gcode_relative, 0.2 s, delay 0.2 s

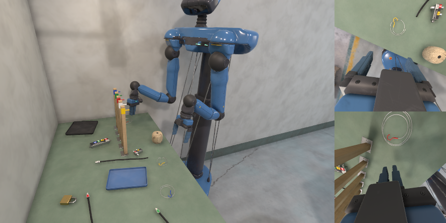R 391 -294 109, 16 3 -99, -93 -33 -16, 14. L 329 216 149, 22 0 -98, 0 -100 0, 94. Base. Camera 927 836 700, -56 -71 -42, -80 60 5

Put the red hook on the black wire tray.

T1 G91 G1 X-3.4 Y-15.5 Z-1.1 A2.4 B0.8 C-13.8 S14.3
